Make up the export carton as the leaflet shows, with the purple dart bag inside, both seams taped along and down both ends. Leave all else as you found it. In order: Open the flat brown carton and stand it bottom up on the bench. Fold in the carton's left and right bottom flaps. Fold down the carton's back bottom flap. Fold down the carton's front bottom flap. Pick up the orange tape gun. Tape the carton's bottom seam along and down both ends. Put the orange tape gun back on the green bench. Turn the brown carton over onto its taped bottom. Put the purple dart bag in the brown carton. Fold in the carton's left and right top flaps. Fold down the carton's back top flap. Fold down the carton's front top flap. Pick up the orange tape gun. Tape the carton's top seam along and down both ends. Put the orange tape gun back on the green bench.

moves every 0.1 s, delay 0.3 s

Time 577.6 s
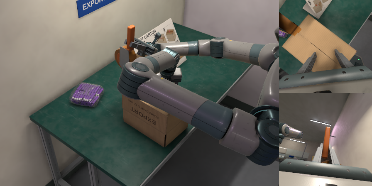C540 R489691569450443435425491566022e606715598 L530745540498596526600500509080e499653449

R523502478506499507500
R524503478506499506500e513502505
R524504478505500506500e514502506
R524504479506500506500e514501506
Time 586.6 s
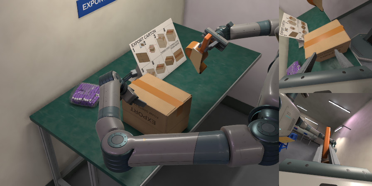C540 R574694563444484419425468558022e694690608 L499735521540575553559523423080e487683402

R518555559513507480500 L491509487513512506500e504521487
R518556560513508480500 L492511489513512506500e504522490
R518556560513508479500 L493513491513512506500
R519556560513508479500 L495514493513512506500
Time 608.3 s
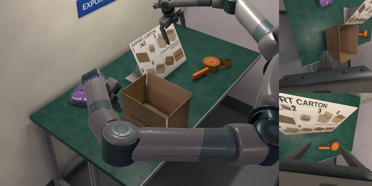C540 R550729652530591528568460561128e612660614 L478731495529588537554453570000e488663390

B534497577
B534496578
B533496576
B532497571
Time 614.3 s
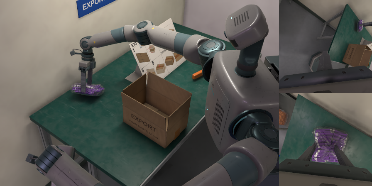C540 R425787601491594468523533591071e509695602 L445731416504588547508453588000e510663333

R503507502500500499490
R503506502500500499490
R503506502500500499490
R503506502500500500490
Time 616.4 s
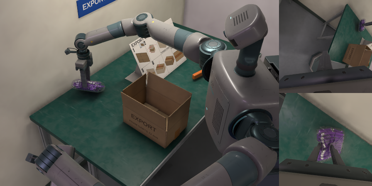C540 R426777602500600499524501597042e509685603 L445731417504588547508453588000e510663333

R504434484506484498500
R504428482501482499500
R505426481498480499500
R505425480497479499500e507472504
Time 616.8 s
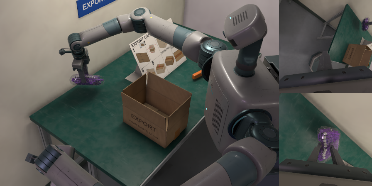C540 R426763599504598521514479597042e505677601 L445731417504588547508453588000e510663333

R505425479497479499500e507470502
R505428476497479500500
R507434471497479500500
R510446461497478500500
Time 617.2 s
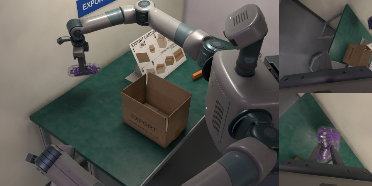C540 R427741593500598520493480598042e509669603 L445731417504588547507453588000e510663333

R513459451497478500500
R515472440497478501500
R517481432497478501500
R518487427498478501500e490492490
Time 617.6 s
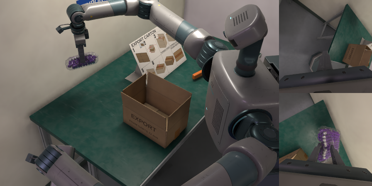C540 R428722584495599516471483594042e511661604 L445731416504588547507453588000e510663333

R519489424498478501500e486490486
R519491423498478502500e484490484
R520492423498478502500e482491482
R520493423498478502500e480493480
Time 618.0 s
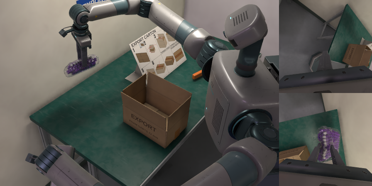C540 R433716564491599512450485585042e510659603 L445731416504588547507453588000e510663333

R519494423498477502500e477493476
R519495424499477502500e475491472
R519496424499477503500
R520496423499478503500
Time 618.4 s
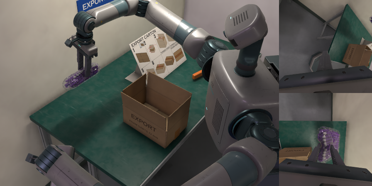C540 R438714540486599508432485572042e506655598 L445731416504588547507453588000e510663333

R520496423499478504500
R520496423499478504500e471492459
R519496424500478504500e471490455
R519495424500478504500e472489452
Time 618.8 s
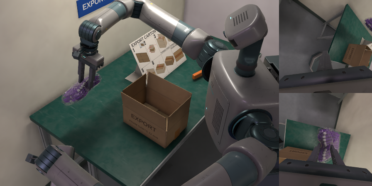C540 R443713517482598503417483553042e498653590 L445731416504588547507453588000e510663333

R519496424500478504500e473489449
R520496424500478505500
R519496428500479505500
R514497447500484504500
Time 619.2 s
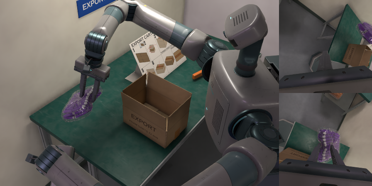C540 R448712493478597499408479533042e490649577 L445731416504588547507453588000e510663333

R509498469
hold
hold
hold
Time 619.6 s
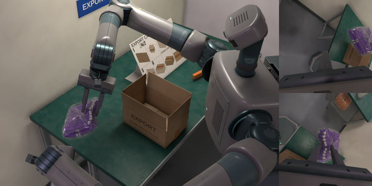C540 R453712472474596495404475513042e482646561 L445731416504588547507453588000e510663333

hold
hold
hold
hold
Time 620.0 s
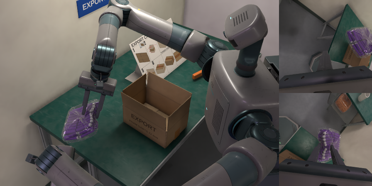C540 R454712471474596494404475511042e481646559 L445731416504588547508453588000e510663333

hold
hold
B499500498
B496501490
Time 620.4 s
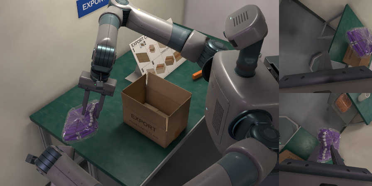C540 R454712471474596494404475511042e481646559 L445731416504588547507453588000e510663333

B490502478
R502498502 B483503464
R504497503500500501500 B478504452
R504497503 B474506441
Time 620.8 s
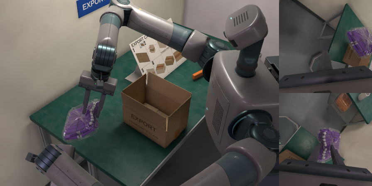C540 R454712473474596495404475513042e483646560 L445731419505588547509452587000e509663333

B470507433
B467507426
B466508423
B466508422
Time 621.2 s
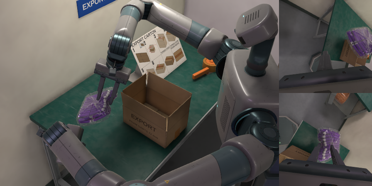C540 R468711494473596499407474527042e506646574 L450731442512588546522452585000e502663346

B466508423
L501499499 B468507427
B471507434
B475506443
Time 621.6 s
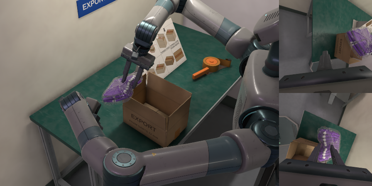C540 R493712521473596505416474547042e547646591 L464731474522588542541453578000e492663369

B480504454
B486503466
B491502479
hold
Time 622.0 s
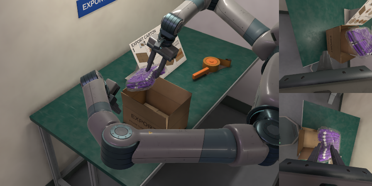C540 R518712539474596509426474562042e585646597 L480731498529588537554453569000e489663390

hold
hold
hold
hold
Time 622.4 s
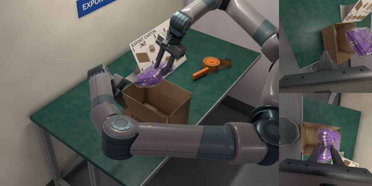C540 R525712543475596511429474566042e599646598 L485731504531588536558453566000e488663398

hold
hold
R502510500
R502521500
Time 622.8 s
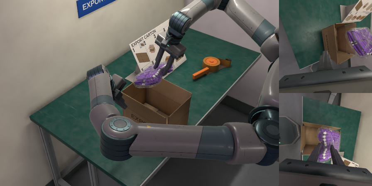C540 R524712543475596511429474566042e599646598 L485731504531588536558453566000e488663398

R503531501500499500500
R503534501
R503537501500499501500
R504541500500499501500
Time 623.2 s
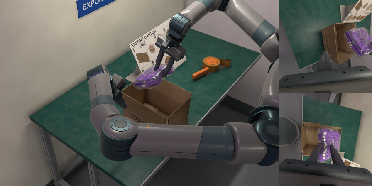C540 R525715543475596511429474565042e599648598 L485731504531588536558453566000e488663398

R503545500
R502549500e495530503
R502553500e494530501
R502556499
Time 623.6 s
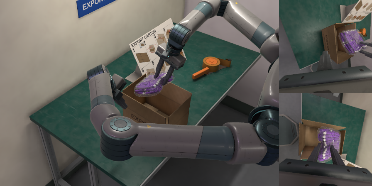C540 R525727543475596511428474565042e598655599 L485731504531588536558453566000e488663398

R502557499
R501558499
R501558499
R501559499
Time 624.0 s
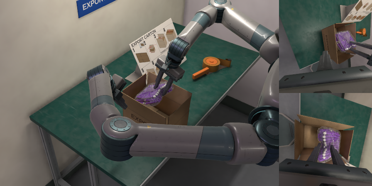C540 R525744543475596511428474565042e596664600 L485731504531588536558453566000e488663398

R501558499e495538496
R501555500e496535496
R501551500e496531495
R502547500
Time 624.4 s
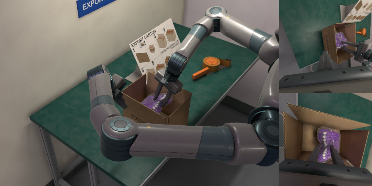C540 R525762543475596510428474565042e595676600 L485731504531588536558453566000e488664398

R501541500
R502535499
R501524499
R501514500
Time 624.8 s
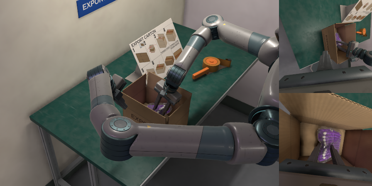C540 R525779543475596511428474565042e593686599 L485731504531588536558453566000e488663398

hold
hold
hold
hold
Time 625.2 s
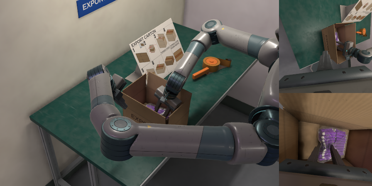C540 R526786543474596511428473564041e593692598 L485731504531588536558453566000e488663398

R501499500500500500500
hold
hold
hold
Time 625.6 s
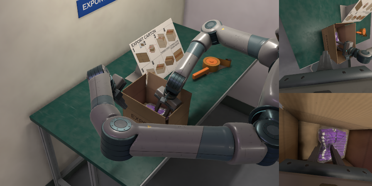C540 R525786543474596511428473564041e593692598 L485731504531588536558453566000e488663398

hold
R501500500500500500540
R501500500500500500540
R501500500500500500540
R501500500500500500520
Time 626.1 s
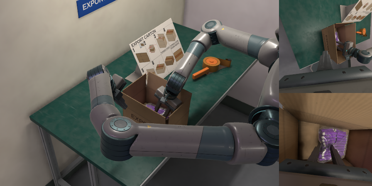C540 R526786543474596511428473564041e593692598 L485731504531588536558453566000e488663398

R501499499
hold
R501496499
R501492500499500499500
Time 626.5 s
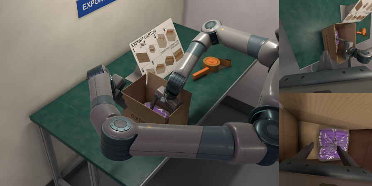C540 R525786543474596511428473564100e593693598 L485731504531588536558453566000e488663398

R500478500
R500458501
R501439500
R502428500e503454506 Le500502502
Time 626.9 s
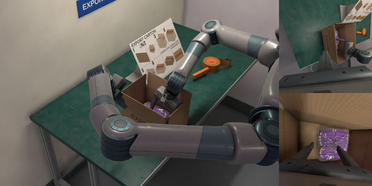C540 R526786543474596511428473564100e593692598 L485731504531588536558453566000e488663398

R502424500e503451505 Le500502502
R502423500e505450504
R501422499e505451501
R501422499e506452500
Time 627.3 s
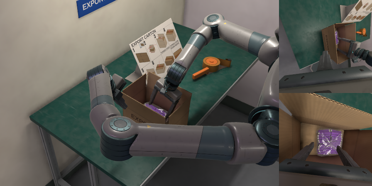C540 R525771543474596510428474565100e594683600 L485731504531588536558453566000e488663398

R502435499
R502456499
hold
hold
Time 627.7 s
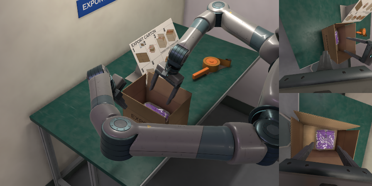C540 R525747543474596510428474565100e596667600 L485731504531588536558453566000e488663398

hold
hold
R501499500
hold
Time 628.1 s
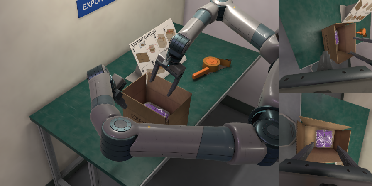C540 R526737543475596510428474565100e597661600 L485731504531588536558453566000e488663398

hold
R501499501
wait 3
R499489502500502500490 L509488502499500501540
R496480504499506500500 L520479506498500503540
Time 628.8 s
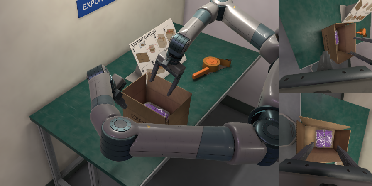C540 R526736543475596510428474565100e597661600 L485731504531588536558453566000e488663398

R490477509498512501500 L536479512497500506540
R485481513496519501500 L550488516496499508540e503474519
R478489519495526502500 L560498519495499509540e504472526
R473495523494531502500 L564504521494499509540e505471534
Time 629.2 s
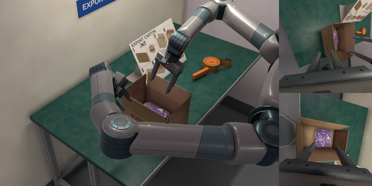C540 R525733544475596511430474567090e597660600 L488728505530589535558454567052e489662398

R470500526493534502500 L566506521494499509536e507471541
R469502526493535502500 L567506521494499510500
R469502526493536502500 L567505520495499510500
R469502526494536502500 L567505520495500510500
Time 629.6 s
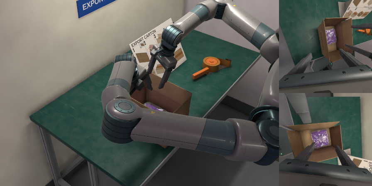C540 R518730550477597512451478584090e596658599 L505727510521593530562464570128e490653404

R469502526494536502500 L567505520495500509500
R468502526494536502500 L567506520494500509500e526472569
R468503526494536502500 L566506520494499509500
R468503525494536502500 L566506520494499510500
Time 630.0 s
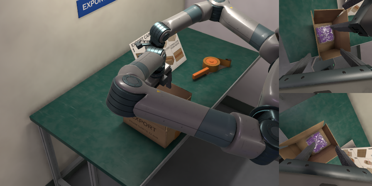C540 R508731558480597513487484598090e593660597 L525729517510596525564475572128e494643419

R469502525494536502500 L567506520494499510500
R469502525494536503500 L566505520495499510500
R469502525494536503500 L567505520495499510500e554484574
R470503523494534502500 L563505519495499509500e556487568
